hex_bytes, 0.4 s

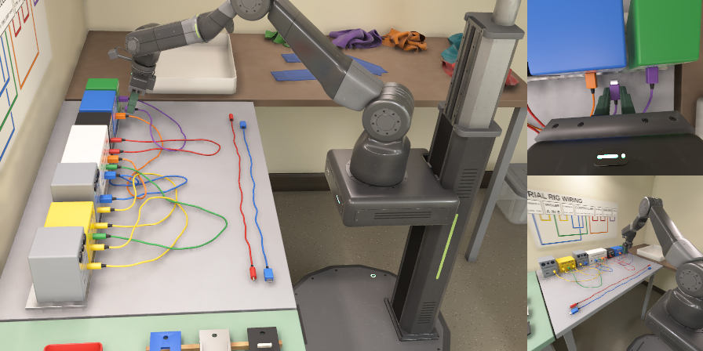R -339 841 1562, -30 95 -4, -11 0 99, 17. Base. Camera 1689, 4 56 83, 100 -6 0

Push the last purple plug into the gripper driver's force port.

80C804811800800800FFF800800800
